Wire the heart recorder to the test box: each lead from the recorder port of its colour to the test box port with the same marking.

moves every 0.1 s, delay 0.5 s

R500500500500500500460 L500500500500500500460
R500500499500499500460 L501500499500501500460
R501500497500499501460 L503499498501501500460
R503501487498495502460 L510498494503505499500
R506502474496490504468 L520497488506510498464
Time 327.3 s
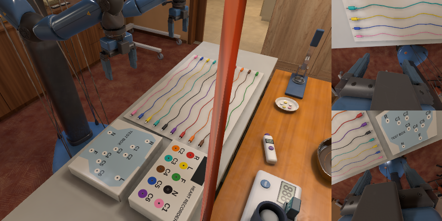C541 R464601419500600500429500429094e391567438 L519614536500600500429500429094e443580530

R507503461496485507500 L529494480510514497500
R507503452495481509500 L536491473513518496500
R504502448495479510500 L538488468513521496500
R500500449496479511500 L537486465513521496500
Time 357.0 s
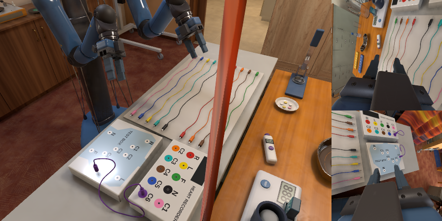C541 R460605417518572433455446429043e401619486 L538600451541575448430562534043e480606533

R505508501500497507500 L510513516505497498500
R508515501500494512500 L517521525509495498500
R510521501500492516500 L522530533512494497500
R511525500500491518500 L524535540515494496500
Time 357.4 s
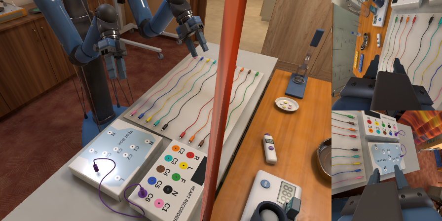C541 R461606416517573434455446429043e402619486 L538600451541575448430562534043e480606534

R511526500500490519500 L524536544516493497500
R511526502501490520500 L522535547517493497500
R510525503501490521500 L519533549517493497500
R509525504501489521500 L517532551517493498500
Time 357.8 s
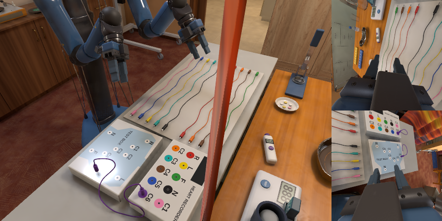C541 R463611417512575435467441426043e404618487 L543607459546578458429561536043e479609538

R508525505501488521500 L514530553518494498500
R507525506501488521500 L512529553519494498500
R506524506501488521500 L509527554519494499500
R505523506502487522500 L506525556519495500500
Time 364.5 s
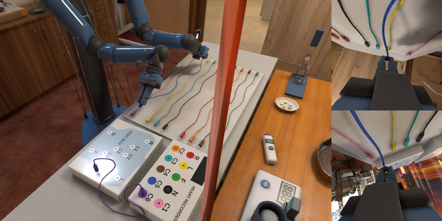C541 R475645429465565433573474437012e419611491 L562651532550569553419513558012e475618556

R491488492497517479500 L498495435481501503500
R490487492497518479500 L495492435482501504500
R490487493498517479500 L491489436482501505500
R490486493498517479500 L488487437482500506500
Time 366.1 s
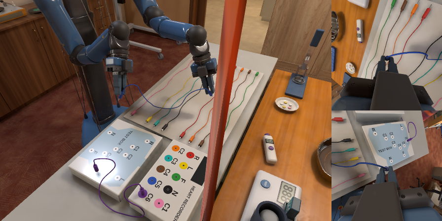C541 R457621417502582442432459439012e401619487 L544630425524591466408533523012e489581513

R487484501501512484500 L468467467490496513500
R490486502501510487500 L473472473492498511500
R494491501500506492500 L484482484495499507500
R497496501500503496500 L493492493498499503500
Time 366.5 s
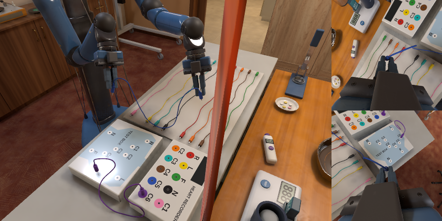C541 R451613417513579441411482457012e396620487 L529615405509586449402518513012e487569506

L498497498
L500499500499500500500
hold
hold
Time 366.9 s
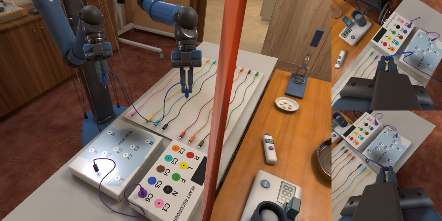C541 R447607417519577439404500470012e394621487 L518604393499580440400504507012e486560501

hold
B502497500
B506490498
B512482497
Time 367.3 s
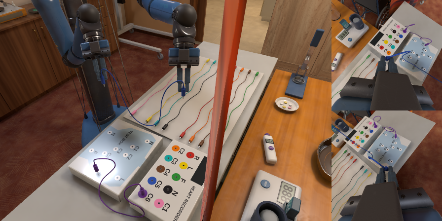C541 R446607418520577439404502472012e393621488 L517603392498579439400503507012e485560501

B517474496
L498502495501500500500 B521466495
B525460494
B528456493
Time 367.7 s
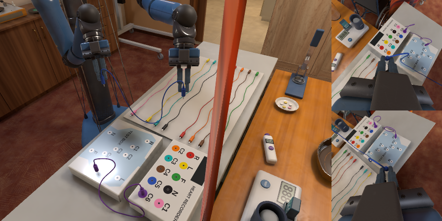C541 R446607417519576439404502472012e393621486 L517602392498579438400503507012e485560499

B529454493
L500500500 B530453493
B530453493
B529454493
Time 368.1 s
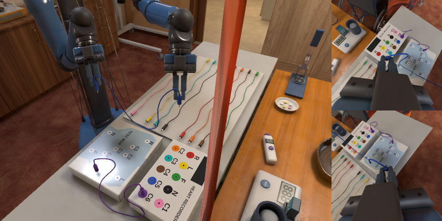C541 R440607399518577438404502474012e388621469 L510603372497579439400502508012e480560481

B526458493
B523463494
B520468495
B516475496
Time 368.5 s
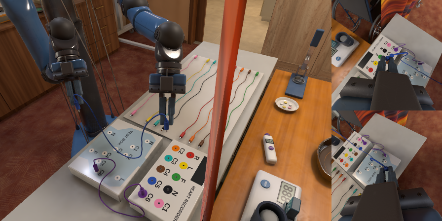C541 R432607377517577438403502475012e380621446 L502603349496579439401503510012e473559455

B511483497
B506491499
hold
hold
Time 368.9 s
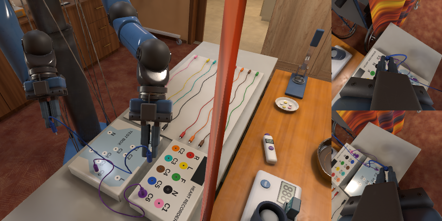C541 R423607354516577438403502477012e373621426 L492603325494579439401503512012e466559434

hold
hold
hold
hold
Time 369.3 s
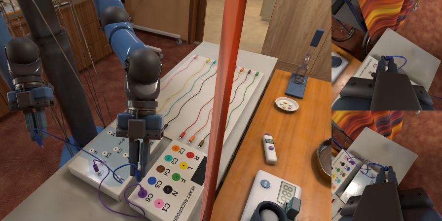C541 R420607347516577438402502478012e371621421 L489603317494579439401503513012e464559428

R501502499 L499502500 B500500500
R505505500501500500500 L498506504
R513515498502501501500 L493517510501501501500
R521525496504501502500 L489529514503501501500
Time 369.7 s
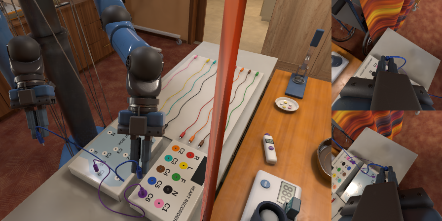C541 R420607348516577438402502478012e371621421 L489603318494579439401502513012e464560429

R528532498505501502500 L488537518503501501500
R530534504504500502500 L491537523503501501500
R528526516503500501500 L501529527502501501500
R525516527 L511518529
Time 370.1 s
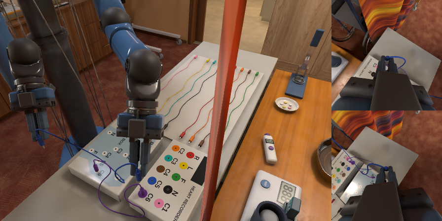C541 R421609347515577439402502478012e372621421 L488605319494579439401502513012e463564430

R522511534 L515511531
R519510534 L515510530
R514514527 L512513523
R509518517 L508517515
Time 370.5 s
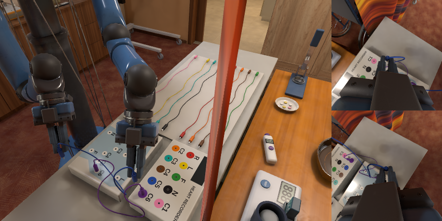C541 R435624349512582444402500480012e375621422 L485622329492582443401500515012e461581437

R505519508 L503520507
R501518502 L501518502
R500511501 L500511500
R500505501 L500505500
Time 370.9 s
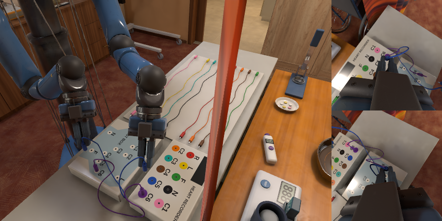C541 R443629362512582444402500480012e375621427 L491626341491582443401500515012e463592447

hold
L500500501
hold
hold
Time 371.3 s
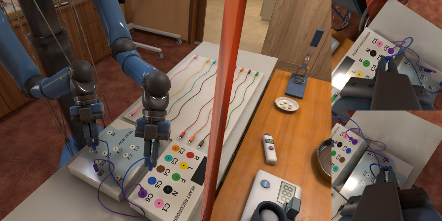C541 R445637365512582444402500480012e373622429 L492634344491582443401500515012e463594449

hold
hold
hold
R499499500
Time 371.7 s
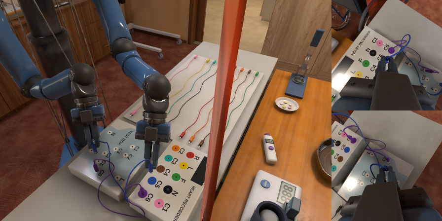C541 R445637365512582444402500480012e372622430 L492635344491582443401500515012e463595449

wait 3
R500502500 L500502501
R499506501 L500505501
R498512501 L500511502501501500500
R498516502 L500516503
R499518501 L500518501
R500518500 L500518501
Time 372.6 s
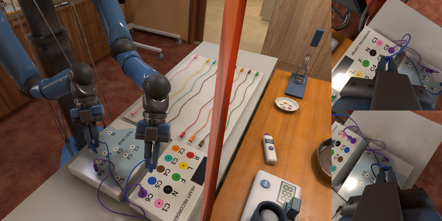C541 R445637365512582444402500480012e372622430 L492635344491582443401500515012e462595449

R500514500 L500514500
R500511501 L500510500
R500509501 L500508500
R500508500 L500507500
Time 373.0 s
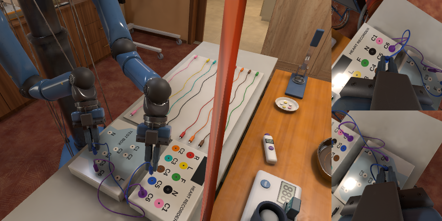C541 R444644365512582444402500480012e370623431 L492642345491582444401500516012e463595449

R499507500 L500506500
R499504500 L500505500
R499503500
hold
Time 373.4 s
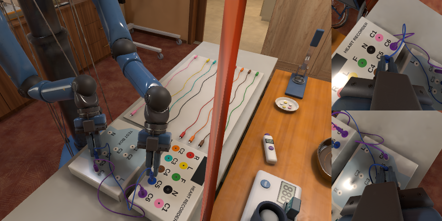C541 R444649365512582444402501480012e368624432 L492647345491582444401500516012e463595449

hold
R498507500 L500507500
R498512500 L500511500
R498515500 L500514500
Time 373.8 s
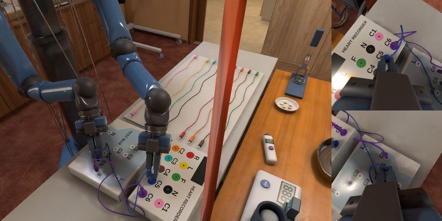C541 R444650365513581443402501480012e368624432 L492648345491582444401500516012e463595449

R498517500 L500517500
R498517500 L500517500
R498519500 L500518500502500500500
hold
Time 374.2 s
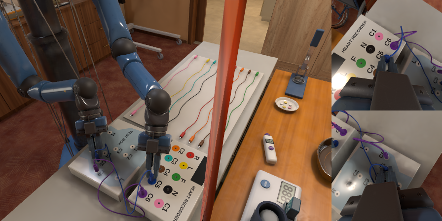C541 R444651365513581443402501479012e367624432 L492649345491582443401500516012e463595449

hold
R499513500 L500513500
R499508500 L500509500
R498504500 L500504500
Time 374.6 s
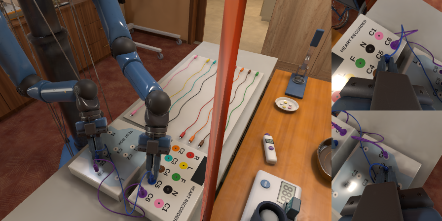C541 R444652365514579441402502480012e367624432 L492650345491580441401501516012e463594449

R499500500 L500501500
R499498500 L500499500
R499497500 L500497500
R499496500
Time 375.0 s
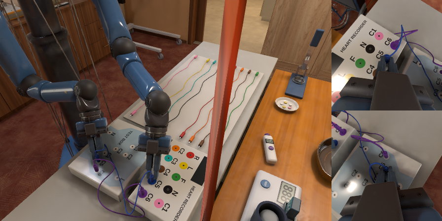C541 R444652365513580442402501480012e367624432 L492650345491581442401500516012e463595450

L500497501
hold
hold
R499499501500500500500 L499498501
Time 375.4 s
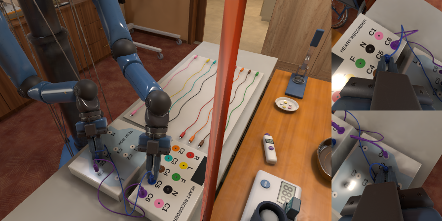C541 R444652365512582444402500479012e367624432 L492650345491582443401500516012e462595449

hold
hold
hold
R499499501500500500510 L499499501500500500510
hold
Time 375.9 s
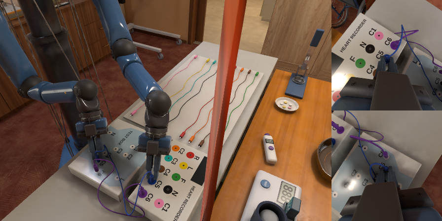C541 R444652365512582445402501479012e368624432 L492650345491582444401500516012e462595449

hold
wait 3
R500499500 L501499501
R500496501499500500500 L501497501
R499490503 L501491503
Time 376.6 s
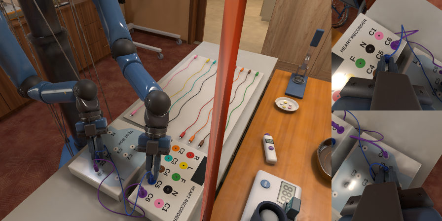C541 R444652365512582445402501479022e367624432 L492649345491582444401500516022e462595449

R498482507 L501482508
R499475509500500501500 L503475512500500499500
R501470507499499503500 L505469514500501497500
R506470498499496507521 L511468514501501494521
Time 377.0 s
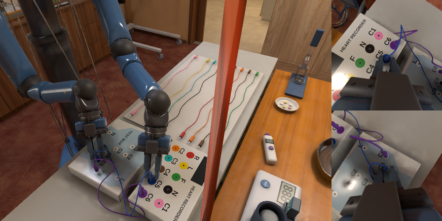C541 R444651366512582444402500479022e367624432 L492649345491582444401500516022e462595450

R515476482498491513500 L519471513503502488500
R521480467498488518500 L526473512504503484500
R523480458498486521500 L530475511504503481500
R522477455498485522500 L532474513505502480500
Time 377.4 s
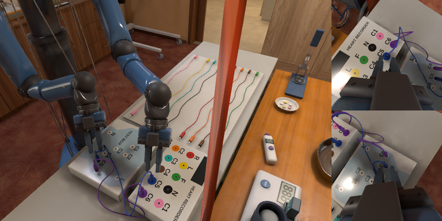C541 R444643368511582444402499479022e370623432 L493640349492582444401501516022e462599453

R518473456499485522500 L531472515506501480500
R514469456501485522500 L531469517506501480500
R511465457502486521500 L529468519506500481500
R508464459502486520500 L527470520506498483500
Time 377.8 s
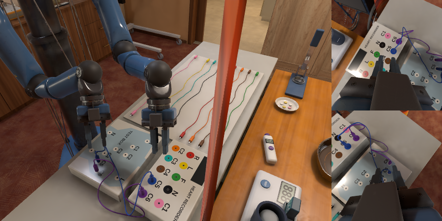C541 R452631356500582442411474463043e387616422 L504626355510585448405524520034e463599454

R504467465503488518500 L522473518506498486500
R502474474503491514500 L517478514505498489500
R501484485501494508500 L509487508503499493500
R500493494500497503500 L503494504
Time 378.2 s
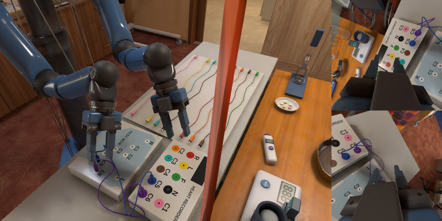C541 R459618336486580442435448445043e404601408 L518613363534582455416549525043e464598453

hold
hold
hold
hold
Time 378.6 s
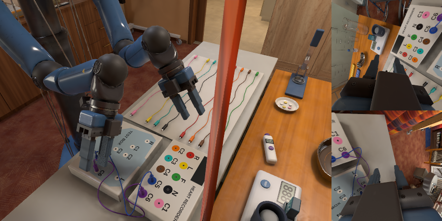C541 R460607324477578442456439434043e411589400 L526604369549578461425560527043e464597452

R500499500
L500500500
L500500499
hold
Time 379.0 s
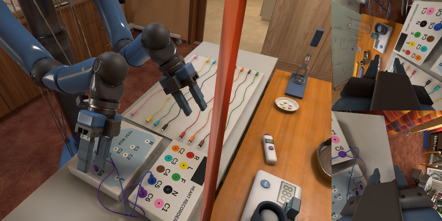C541 R460606324477578442457438434043e412589399 L526603369549578461425561527043e464597452

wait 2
B498503501
B495510503
R500499502 B491518505
B488526507
B484533509
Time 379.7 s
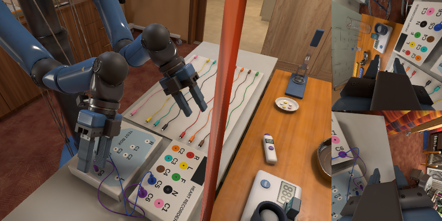C541 R460606324477578442457438434043e412589399 L526603369549578461425561527043e464597452

B481538511
B478542512
B477545512
B477546512
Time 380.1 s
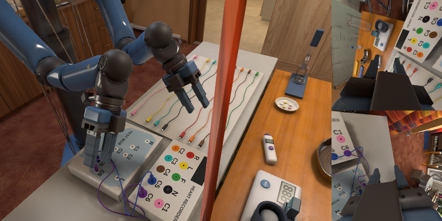C541 R466607334478578442458439433043e416589407 L532603380550578462425561526043e468597461

B477546513
B477545513
B479543512
B481539511
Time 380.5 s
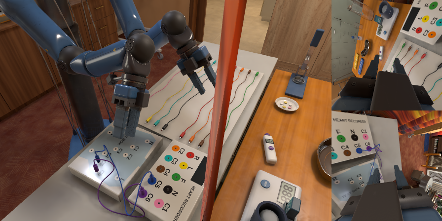C541 R481606358480578441460439432043e427589428 L544603406551578464424561523043e476597483

B483534510
B486527508
B490520505
B494513503
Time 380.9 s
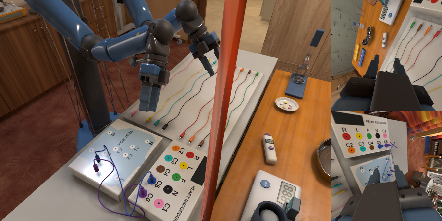C541 R494606383482578440463438431043e437589450 L556603433552578466423560520043e485597508

hold
hold
hold
hold
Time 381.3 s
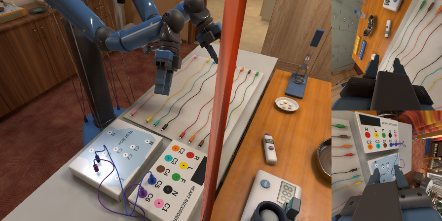C541 R501606396484578440464438430043e444589465 L561603448553578467422560518043e490597524

hold
hold
hold
hold
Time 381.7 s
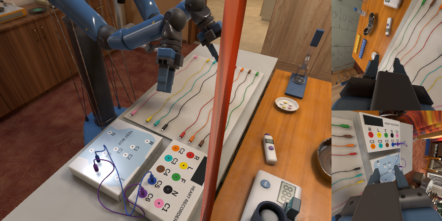C541 R501607397484578440464439430043e444589466 L562603449553578467422560518043e491597525

hold
hold
R499501501500499501500 L501501502501500500500
R499503503500498502500 L503504507502500500500
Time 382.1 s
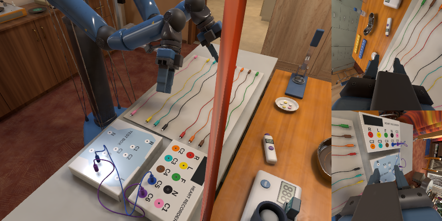C541 R502606397484578440464438430043e445589466 L562603449553578467422561518043e491597525

R499509505501495506500 L507513518506499499500
R498515508501492510500 L511523529510498498500
R496521511502489513500 L515531540514497497500
R494525513503487516500 L516534547516496497500
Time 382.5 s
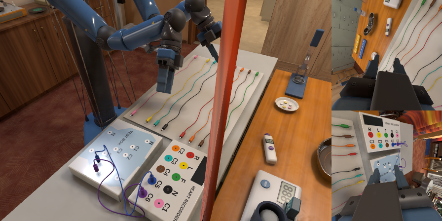C541 R501607397484578440466438429043e444589467 L562604449553578468423560519043e491597525

R493526513503486517500 L514534550517497498500
R493526513503485517500 L512533552518497499500
R493526514503485517500 L510532554518497499500
R492525514503486518500 L508530555518497500500
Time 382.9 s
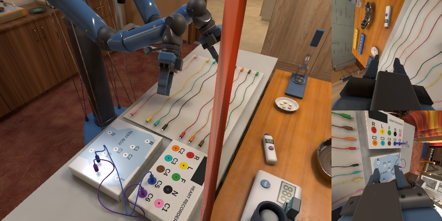C541 R500614401479577439486436424043e443592469 L568615464557581483424559526043e490601530

R491525514503485518500 L505529555519497501500
R491525513503485518500 L502527556519497501500
R489526513503485519500 L499526557519498502500
R489525514504485519500 L497524558520498503500
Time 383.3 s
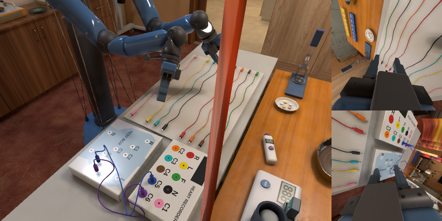C541 R497625406474574438516440422043e441597474 L572628484558581505424553537043e489607538

R488524514504485520500 L495523559520498503500
R487525515504485520500 L492521558520498504500
R487524514505485520500 L489518558520497505500
R486523513505485520500 L487516556520497506500
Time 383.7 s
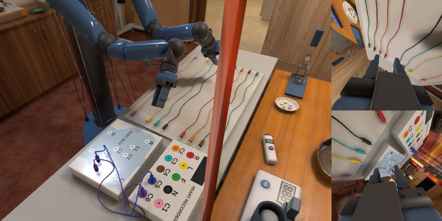C541 R493638413468568434553455428043e437602478 L574642512556576533421537549043e485613546

R487520512504487518500 L487514549518498506500
R490517510503489515500 L488510539514499505500
R494510506502493509500 L492505524509499503500
R497504503501497504500 L496502511504499501500
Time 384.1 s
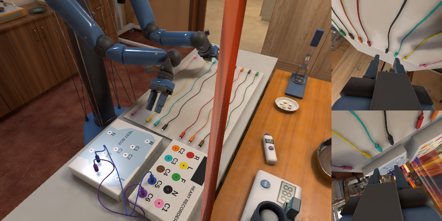C541 R488647418464563431576477440043e433606483 L571650535550568554418518554043e481618555

hold
R499501500 L500500500
hold
R500500500500500500500
